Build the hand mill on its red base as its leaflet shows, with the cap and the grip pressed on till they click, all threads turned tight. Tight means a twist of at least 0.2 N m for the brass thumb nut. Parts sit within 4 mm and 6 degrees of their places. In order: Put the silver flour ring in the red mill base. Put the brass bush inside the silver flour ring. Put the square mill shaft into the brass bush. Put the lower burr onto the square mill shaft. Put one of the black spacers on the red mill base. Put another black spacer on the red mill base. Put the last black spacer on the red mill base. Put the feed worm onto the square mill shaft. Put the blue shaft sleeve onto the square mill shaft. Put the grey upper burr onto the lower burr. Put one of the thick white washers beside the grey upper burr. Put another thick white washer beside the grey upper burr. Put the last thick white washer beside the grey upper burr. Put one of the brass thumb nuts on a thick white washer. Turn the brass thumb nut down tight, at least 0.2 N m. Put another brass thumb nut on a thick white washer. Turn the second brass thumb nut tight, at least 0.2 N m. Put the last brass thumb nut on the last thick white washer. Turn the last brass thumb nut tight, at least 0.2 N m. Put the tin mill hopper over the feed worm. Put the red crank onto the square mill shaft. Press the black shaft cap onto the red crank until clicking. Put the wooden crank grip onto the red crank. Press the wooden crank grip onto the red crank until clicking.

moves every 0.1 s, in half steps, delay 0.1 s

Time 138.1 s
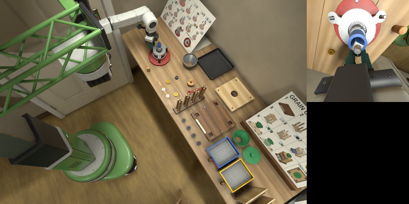C569 R491782465500600500465500406021e414711435

hold
R500500500500500500513
hold
hold
hold
hold
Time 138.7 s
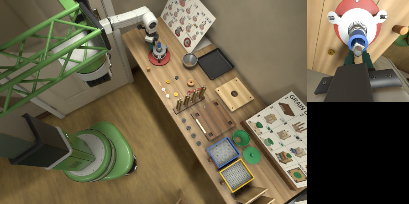C569 R491782465500600500465500406033e414712435

hold
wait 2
R500474500
R500446498
R500424496
R504416488
